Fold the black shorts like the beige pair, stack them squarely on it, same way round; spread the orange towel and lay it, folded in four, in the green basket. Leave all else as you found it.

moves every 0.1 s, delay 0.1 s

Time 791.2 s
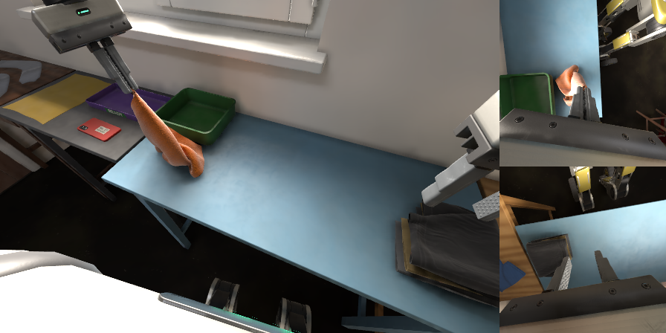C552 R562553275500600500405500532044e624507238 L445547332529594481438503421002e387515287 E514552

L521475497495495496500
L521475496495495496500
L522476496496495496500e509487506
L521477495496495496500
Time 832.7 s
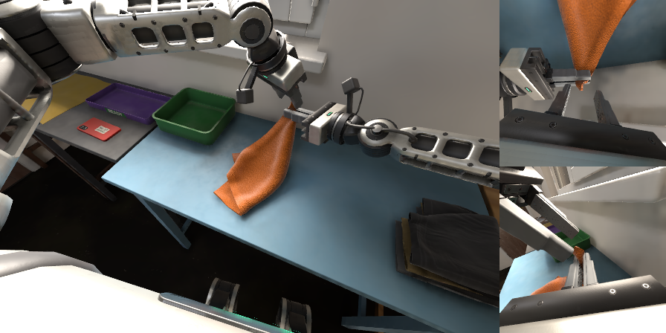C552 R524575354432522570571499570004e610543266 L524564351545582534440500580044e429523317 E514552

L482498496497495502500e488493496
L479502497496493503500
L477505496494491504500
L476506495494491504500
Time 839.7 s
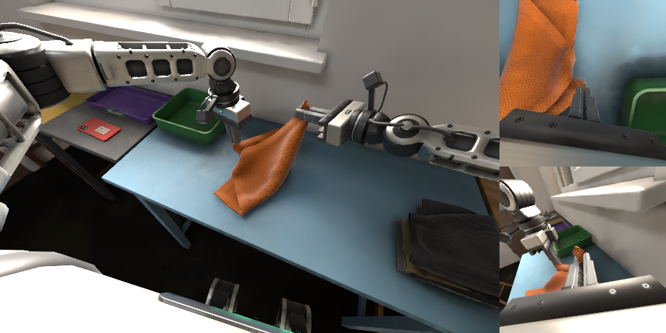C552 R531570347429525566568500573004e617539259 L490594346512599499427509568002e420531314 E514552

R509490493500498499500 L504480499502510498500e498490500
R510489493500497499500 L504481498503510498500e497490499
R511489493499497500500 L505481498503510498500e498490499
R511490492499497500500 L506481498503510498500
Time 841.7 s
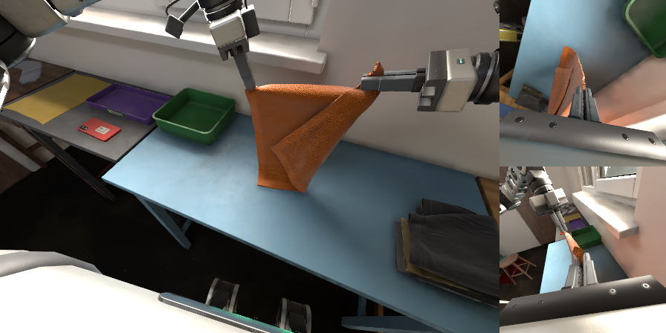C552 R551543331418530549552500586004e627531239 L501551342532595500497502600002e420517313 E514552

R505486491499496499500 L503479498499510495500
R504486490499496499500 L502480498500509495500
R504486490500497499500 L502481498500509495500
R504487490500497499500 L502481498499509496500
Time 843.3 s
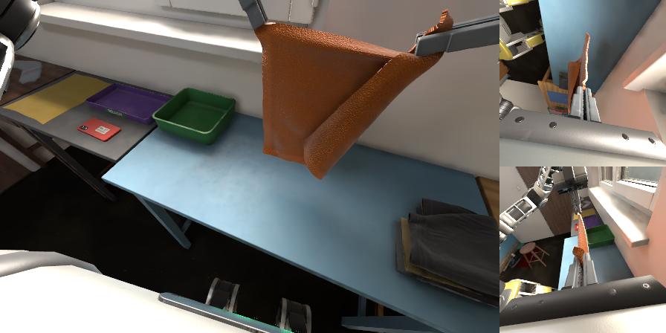C552 R555524319414536535538500593004e628523234 L504524340549585480539499592002e426512314 E514552

hold
hold
hold
hold
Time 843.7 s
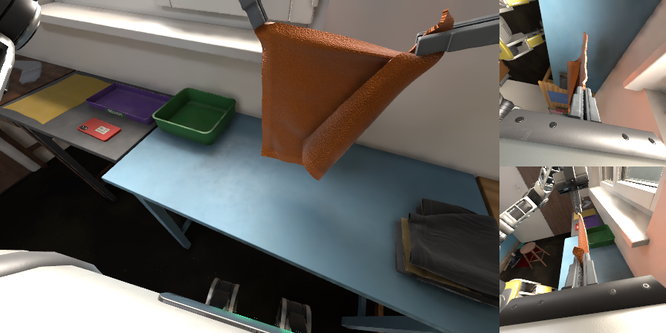C552 R555524318414536535538500593004e628523234 L504524340549585479539499592002e426512314 E514552

hold
hold
hold
hold
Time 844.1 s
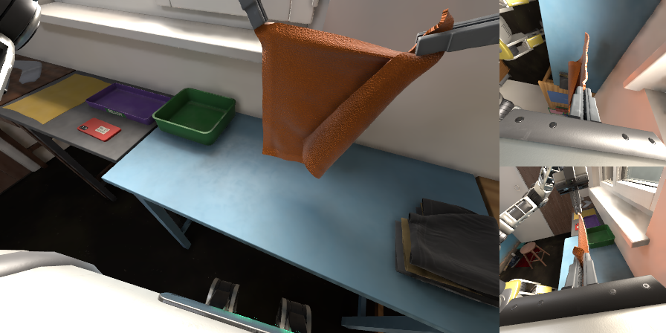C552 R555524318414536535538500593004e628523234 L504524340549585479540499592002e426512314 E514552

hold
hold
hold
hold
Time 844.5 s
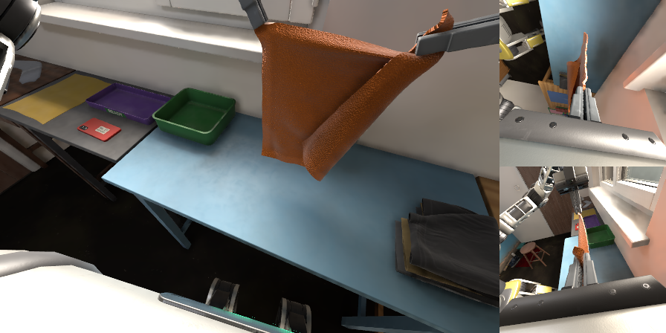C552 R555524318414536535538500593004e628523234 L504524340549585479540499592002e426512314 E514552

hold
hold
hold
hold
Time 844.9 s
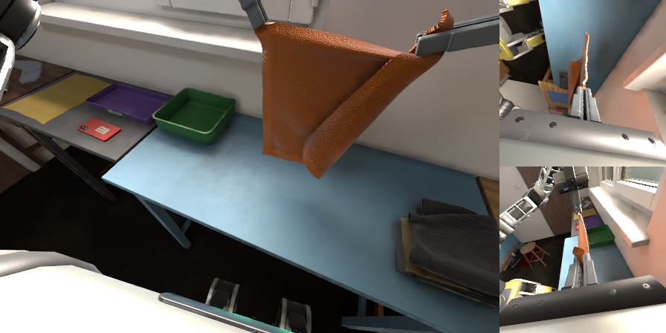C552 R555524318414536535538500593004e628523234 L504524340549585479540499592002e426512314 E514552

hold
hold
hold
hold
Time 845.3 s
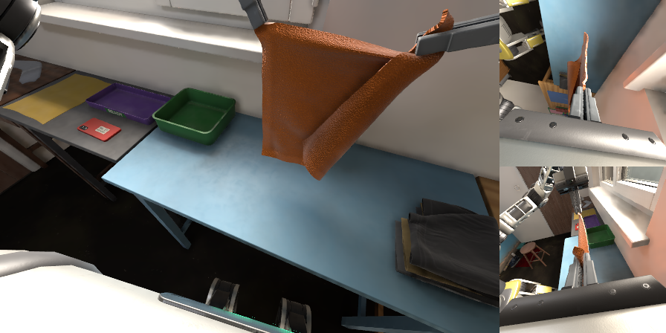C552 R555524318414536535538500593004e628523234 L505524340549585479540499592002e426512314 E514552

hold
R500500496499500497500 L496500496500499502500
R498500491498500495500 L494500491
R496499486498500494500 L493500487
R494499484497500494500 L492501486501499502500
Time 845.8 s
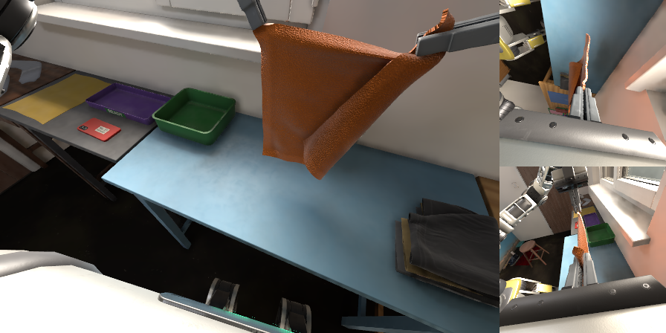C552 R554524317415539535538500592004e628523234 L504524338548585480539500592002e424512313 E514552

R493500483497500493500 L491501484
R493500482497500492500 L491501483e488497495
R492500481496500491500 L491501481500500502500e487497494
R492501480496500491500 L491500480
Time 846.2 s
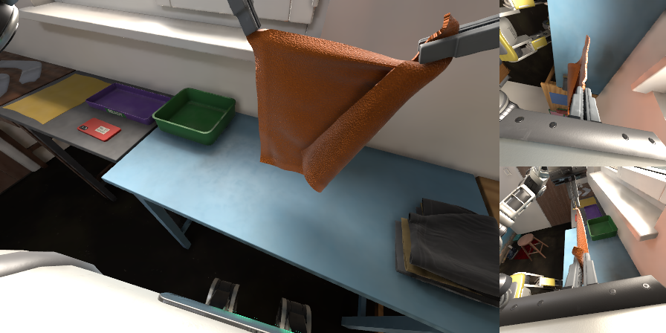C552 R551523310419548534539500592004e628520231 L501524331548586480539499592002e419512312 E514552

R491502478496499491500 L490500479501500502500
R491502477496499490500 L489501478501499503500
R491502477495499490500 L489501477
R490502477495500490500 L489501477500500502500
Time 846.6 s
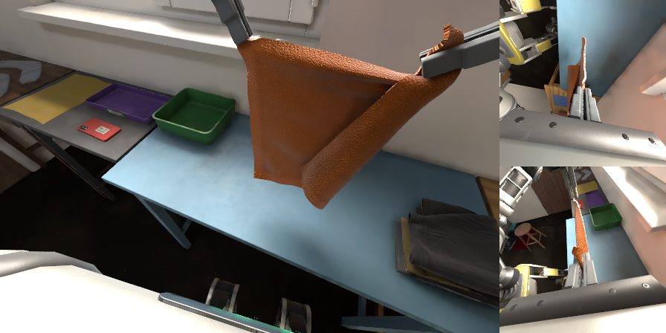C552 R547524301426559531538500592004e628517230 L498524322546587481539499592002e414512309 E514552

R490503476496500490500 L489502478500500502500
R491504476496499490500 L490503478501500503500
R492505477496499490500 L490505478e488498492
R492506478495500491500 L490506479e487498491
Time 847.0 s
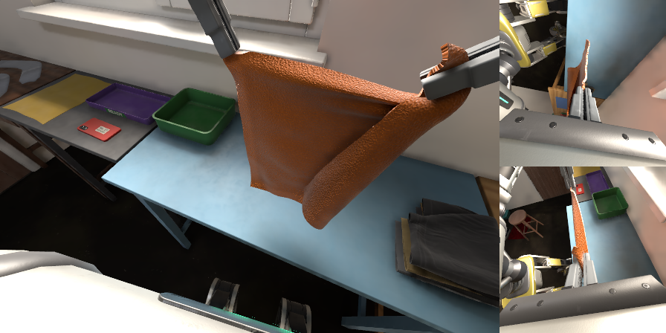C552 R543525291434570528538500592004e627514231 L494525312544588482539499592002e409512306 E514552

R492507479496500491500 L489506481500499502500
R492507480496499491500e496487504 L490507482500499503500
R494507482496499492500 L491507483
R494507483496499493500 L491507484501500502500
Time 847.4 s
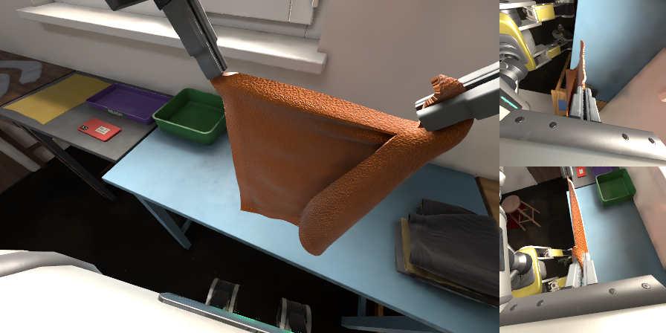C552 R539527283444579524538500592004e626509232 L490527303542589482539500592002e404512303 E514552

R495506484497499493500 L492507486
R496505487497500494500 L493506489
R498504492 L495504494500500502500
hold
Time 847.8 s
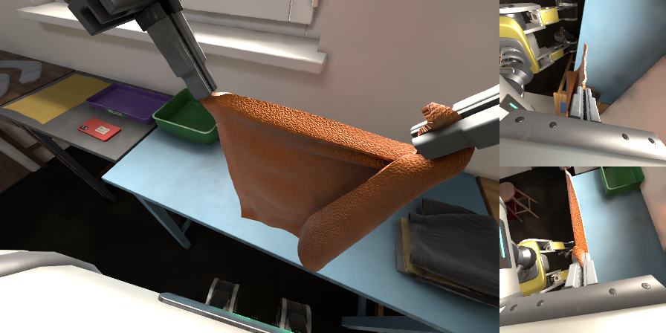C552 R536529277450584521538500592004e625506234 L488530297541589483539499592002e401513301 E514552

hold
R501502499 L499502501
R501508500499499497500 L499508502
R502514501498499496500 L499514503
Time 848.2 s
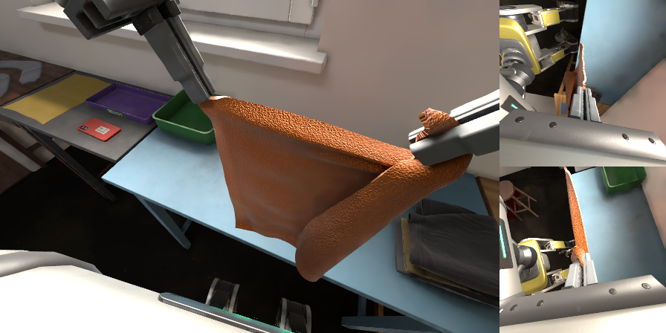C552 R536530276451585520539500592004e624505234 L488530297541590483539500592002e401513301 E514552

R503518503498500496500 L499518505
R504519504498500496500 L500518506
R505518507 L502518508
R505517510500499499500 L503518512501499502500
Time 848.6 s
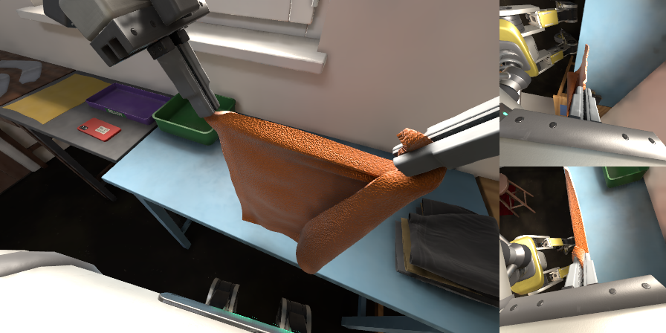C552 R537536278454587519539500592004e624507236 L488537298541590483539500592002e400516301 E514552

R507517514500499500500 L504517516501499503500
R509518517500500501500 L506517519501500503500
R511517520500500501500e502508499 L507517522501500503500e509502508
R512518522 L508517524e510501507
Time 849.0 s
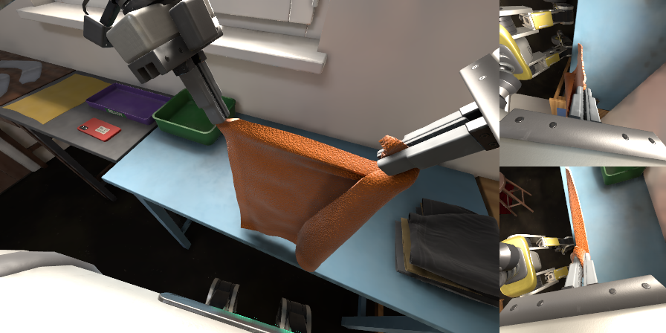C552 R539544285453586519538500592004e625511237 L491544305539591483539500592002e403519304 E514552

R512518523501500500500 L509518525502499503500
R512520523501500501500 L508520525
R512521522 L508522524502499503500
R511523521500500500500 L507523523502499504500
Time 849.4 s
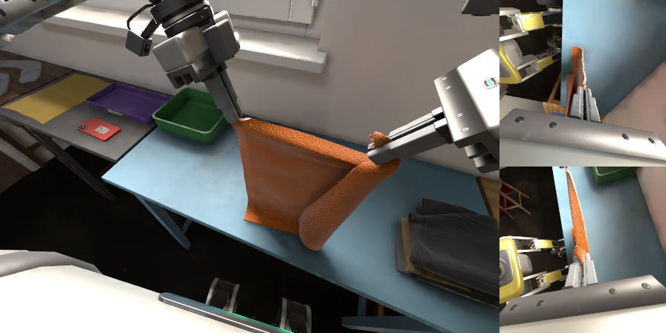C552 R543550293451585520538500592004e626514237 L495550314537592484539500592002e407520307 E514552

R510524521500499500500 L507524523502500504500
R511525521500499500500 L507525523502500504500
R511526521500500501500 L508525523502499504500
R511526521 L507526523502499504500
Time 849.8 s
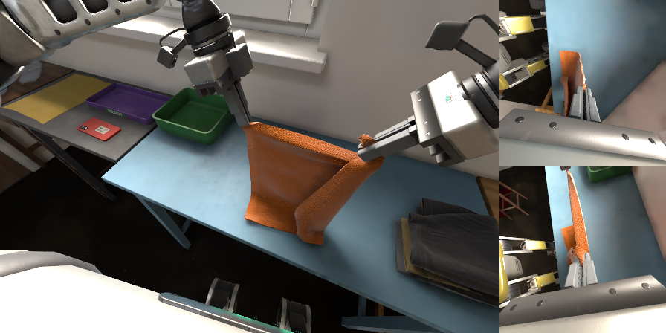C552 R547560302449584521538500593004e626519240 L499560323533593486539500592002e413524310 E514552

R511526520500500500500 L507526523502500504500
R510526520501500500500 L507527522
R511527520e498507508 L507526522502499503500
R511527520500500501500e496507511 L506526522502499504500
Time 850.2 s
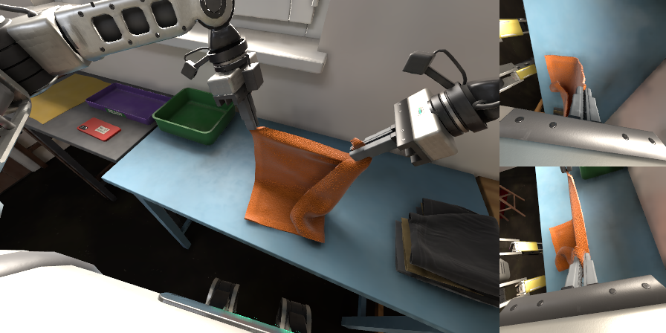C552 R551571312448582522538500592004e625524245 L503572333529595487539500592002e421529314 E514552

R510527519 L506526521502499504500
R510527518500500501500 L506527520502499504500
R509526517 L505526519502500504500
R509526517501499500500 L505525519502500504500
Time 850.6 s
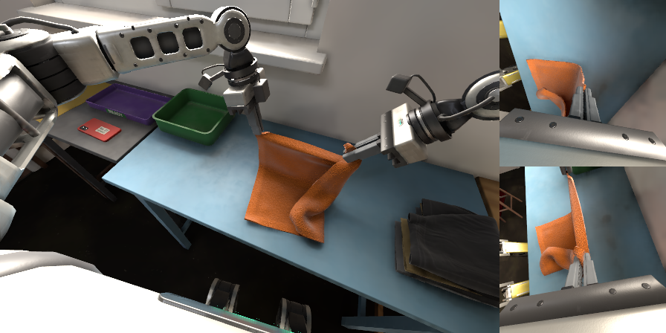C552 R554581320446581522538501592004e624528248 L506582340526596489539500592002e426532316 E514552

R509525516501499500500 L505525519e518506504
R509524515500500501500 L504525518502499503500
R508523515 L504523517502499503500
R509522515500500500500 L504522516502500503500
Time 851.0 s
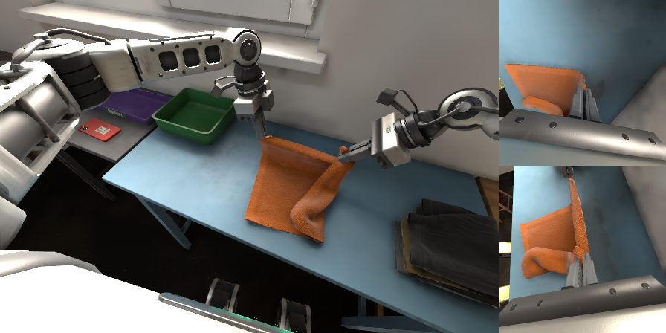C552 R557591327444580523538501593004e621533252 L509591347523597490539500592002e434535317 E514552

R508521513 L503521515501500503500
R508520512 L503520515
R507519512 L503518515501499502500
R507518511500500499500 L502517513502499502500
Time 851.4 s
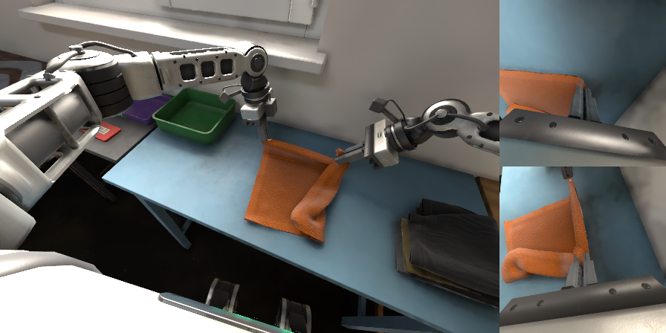C552 R560599333443579523538501592004e619538256 L512600353520597491539501592002e441539318 E514552

R507516510 L501516512
R506514508 L501514511
R504510504 L500509507
R503505501
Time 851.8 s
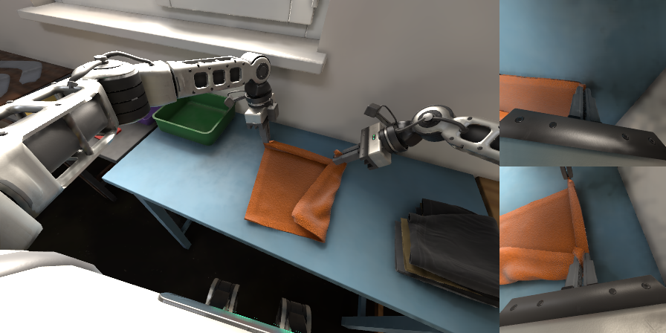C552 R562605338443579523538500592004e616541260 L513606358520598492539500592002e447542318 E514552

L497501502
hold
R502502499500500499531
hold
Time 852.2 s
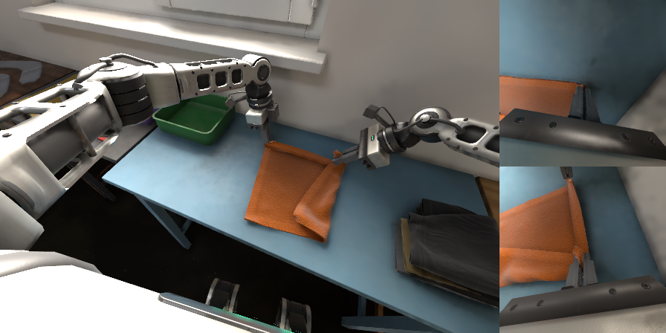C552 R562606338443579523538500592004e615542260 L514607358520598492539500592002e448542318 E514552

hold
hold
hold
hold
R501499499
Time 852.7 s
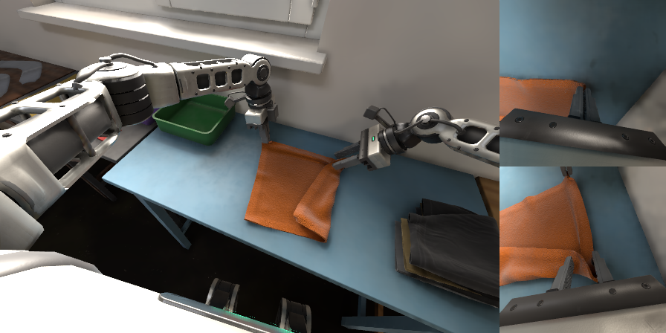C552 R562607338444579523538500592035e616542260 L513607359519598492538500592002e448542318 E514552

R507491497
R513483495 L500501500
R512480495500499499500
R507482495499496498500
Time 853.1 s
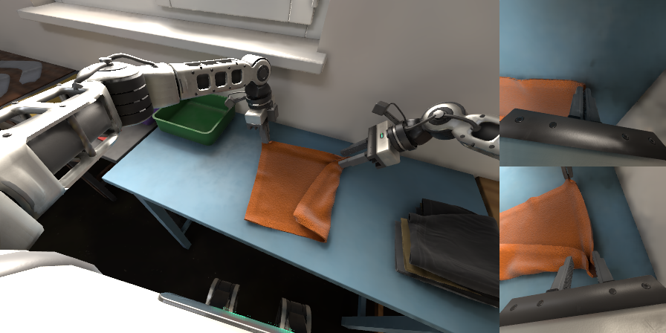C552 R566602336444580523538500592035e617540258 L513607359519598492538500592002e448542318 E514552

R503484496499493496500 L500501501
R500485496499491494500e498486506
R497486495499489493500
R496486493499488493500 L500501501
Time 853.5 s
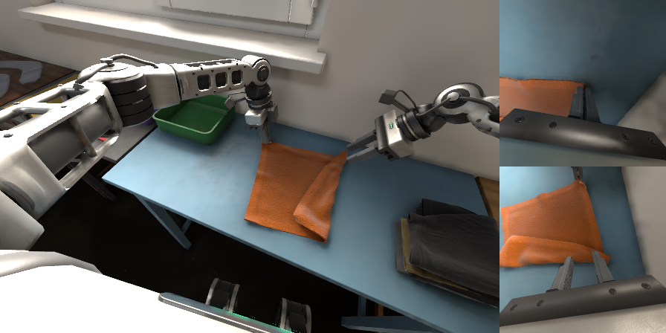C552 R567595335448584517528499596035e618536258 L513607359519598492538500592002e448542318 E514552

R494487490499487492500
R493487489499487492500
R492488487499486492500 L501500500
R492489486499486492500 L501501501
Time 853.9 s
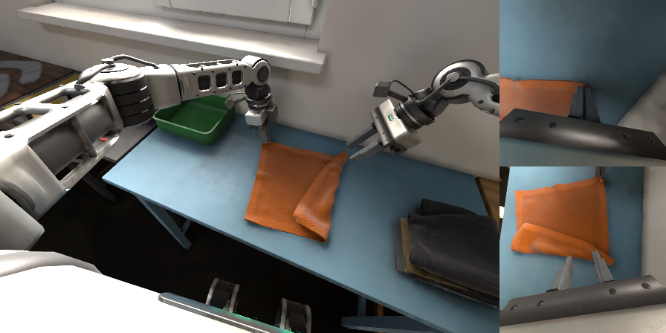C552 R564589330455589506509498600035e616531261 L513608359519598492538500592002e448542318 E514552

R491491485499486491500
R490493485499485491500 L500501501
R490496486500485492500
R490499486500485493500 L500501501
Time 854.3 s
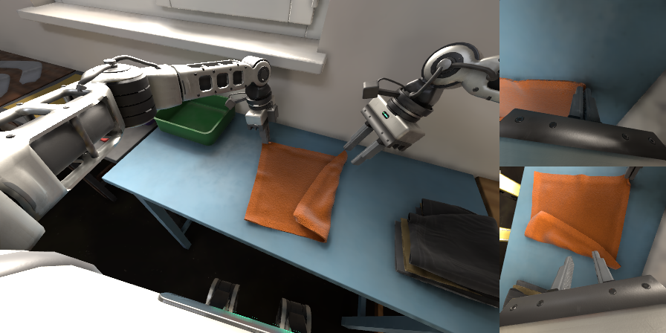C552 R560586324467594497487499599035e615526263 L513608360519598492538500592002e449543318 E514552

R489500486501484494500
R488500486503483495500 L500501500
R487500486503483496500e497494503 L500502500
R486501485503484496500e496493504 L500502501
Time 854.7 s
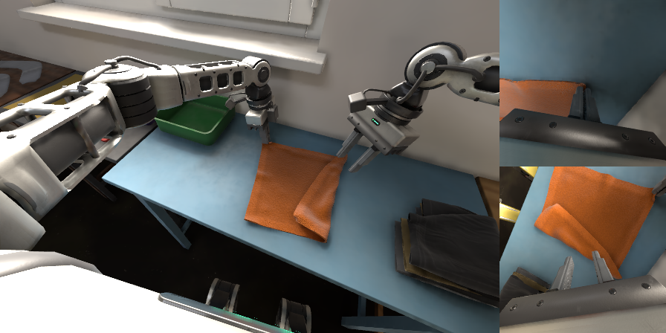C552 R556586318476597493464498593035e613524265 L513608360519598492538500592002e449543317 E514552

R485501485503484496500
R485501485503483496500
R484501485503484496500 L500501501
R484502485503485496500
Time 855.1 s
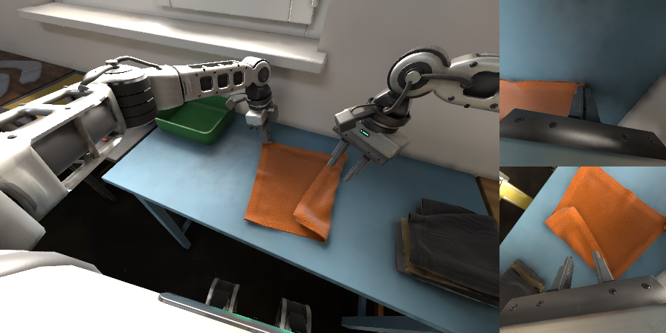C552 R549586312484598493442497581035e611522267 L513609360519598492538500592002e449543317 E514552

R484503485503485497500 L500501501
R484503486503485497500
R483503486503486497500 L500501501
R483503486502487497500
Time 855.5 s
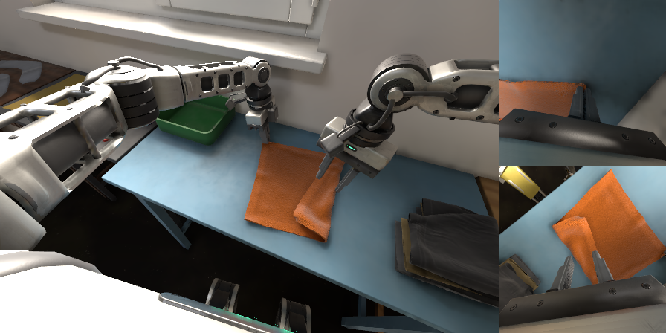C552 R543587305491599495425496566035e608521270 L513609361519598492538500592002e450543317 E514552

R484503486502487497500 L500501500
R485504487503487497500 L501501500
R485504488503489497500
R486504488502490497500 L500501501
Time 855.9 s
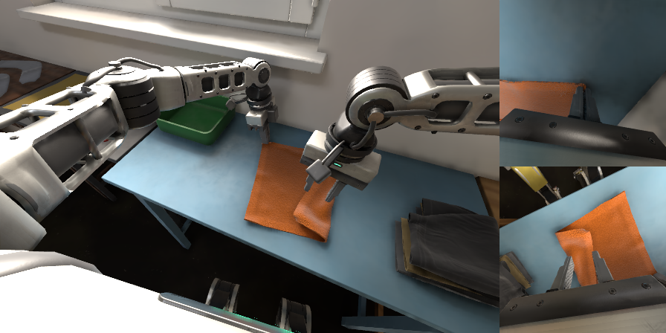C552 R536589299496600498414498551035e604520274 L513609361519598492538500592002e450543317 E514552

R487504489501490497500
R488504491501491498500
R493503494501495499500
hold
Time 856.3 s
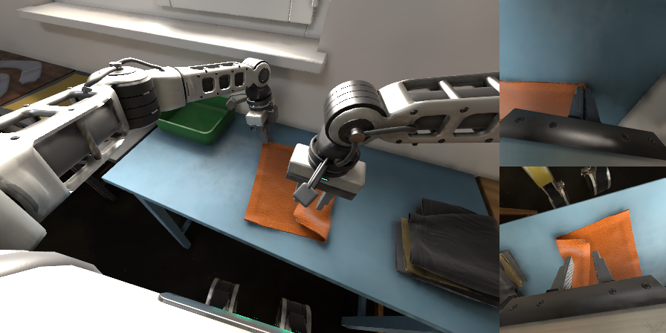C552 R530590295500600500408500539035e599520278 L513610361519598492538500592002e451543317 E514552

R500500500
hold
R500500500500500500512
R500500500500504500500e499496500
R500500500500508500500
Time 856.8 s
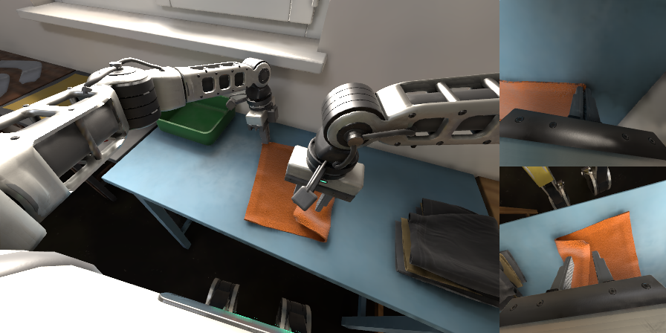C552 R530590295500600500408500539044e599520278 L513610361519598492538500592002e450543317 E514552

R500500500500511499500
R500500500501512499500
R500500500501512499500
R500501500500513499500
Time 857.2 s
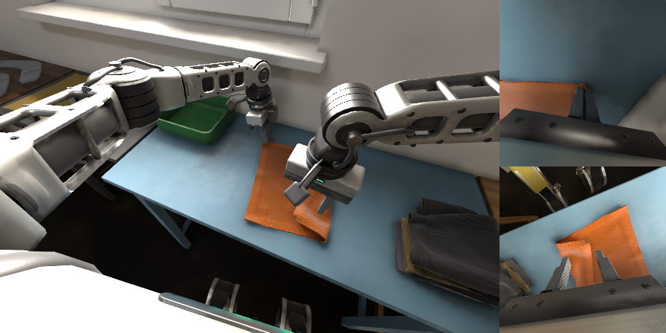C552 R530590295501600500414501552047e598519278 L513609361519598492538500592002e450543317 E514552

R500501500500514499500
R500502500501515499500
R500502499501516499500
R500502499500517499500
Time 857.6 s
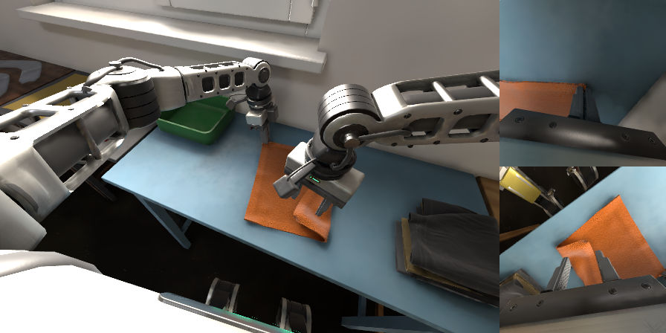C552 R530591295503600501427501568047e597519279 L513609361519598492538500592002e450543317 E514552

R500502500500517499500
R500503500501517499500
R500503500501517499500
R499503500500518499500
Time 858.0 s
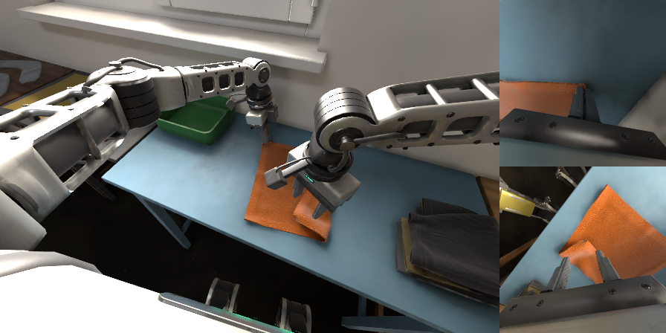C552 R530592295504600501446502584047e596520280 L513609361519598492538500592002e450543317 E514552

R499504500500518498500
R500505500501518498500
R500505500501518499500e497499502
R500505500501518499500
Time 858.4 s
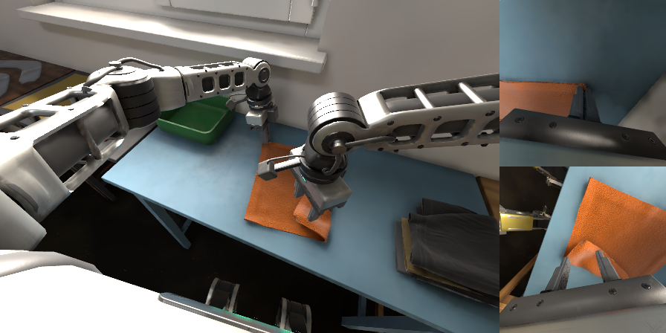C552 R530593295507600500470502595047e595520281 L513609361519598492538500592002e450543317 E514552

R500505500501518499500
R500506499500518499500
R499506500500517499500
R499506500501516499500
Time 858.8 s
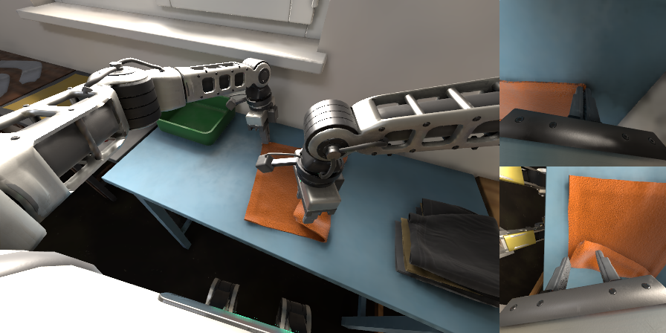C552 R530596295508600499497501600047e594521281 L513610361519598492538500592002e451544317 E514552

R500506500501516499500
R500507499500515499500
R500509500500514499500
R499512500500514499500
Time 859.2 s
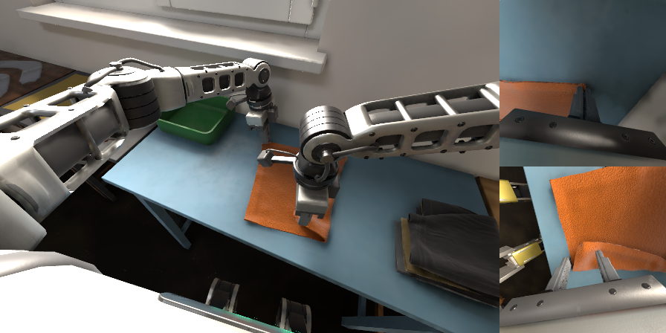C552 R530599294509600498521500598047e593523282 L513610361519598492538500592002e450544317 E514552

R499517500500513499500
R499520499500512499500
R499520500500511499500
R500518500500510499500
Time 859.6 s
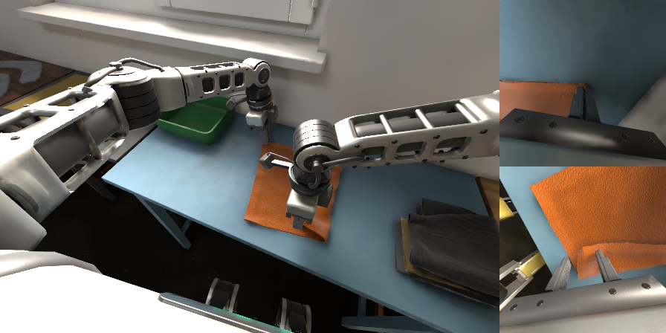C552 R530605294510599496539500592047e591528283 L513610361519598492538500592002e451544317 E514552

R500511500
R500504500
R500500500500500500500
hold
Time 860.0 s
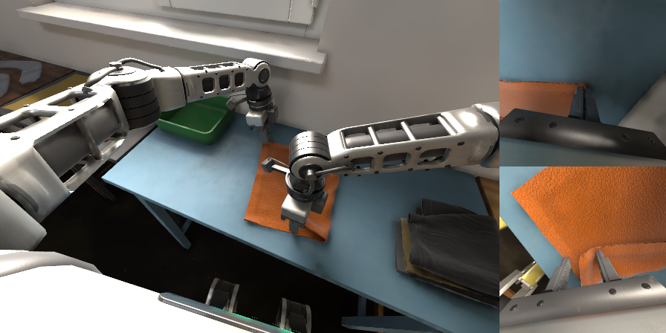C552 R529611294511599495547500588047e590531284 L513610361519598492538500592002e450544317 E514552

hold
hold
R500500501500500500495
R501500502
R501500502500500500495
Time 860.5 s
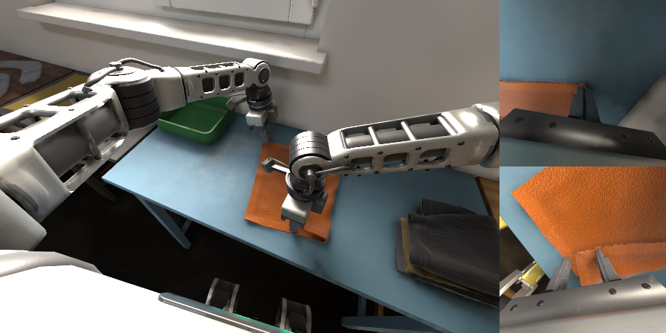C552 R530610294511599494547500588042e590531284 L513610361519598492538500592002e451544317 E514552

R501500503
R501500503500500500495
R501500503
R501500503500500500495
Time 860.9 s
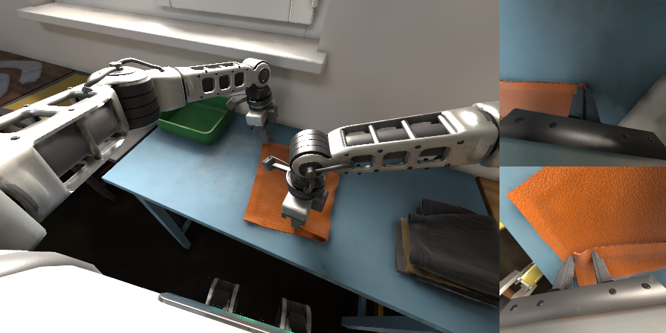C552 R530610296511599494547500588032e590531284 L513610361519598492538500592002e451544317 E514552

hold
R501500501500500500495
hold
R500500500500500500495
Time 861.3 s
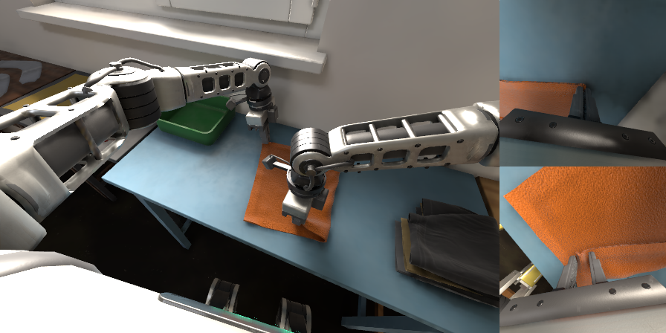C552 R530610296511599494548500588022e590531284 L513610361519598492538500592002e451544317 E514552

hold
R500500500500500500495
R500500500500500500491
R500500500500500500494
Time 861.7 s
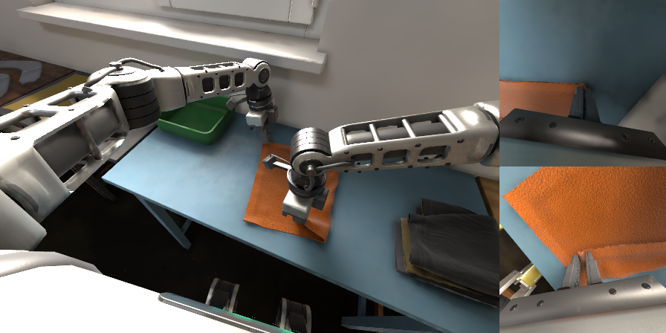C552 R530610296511599494548500588013e590531284 L513610361519598492538500592002e451544317 E514552

hold
hold
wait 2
R501494499501500503500
R503488499503500506500
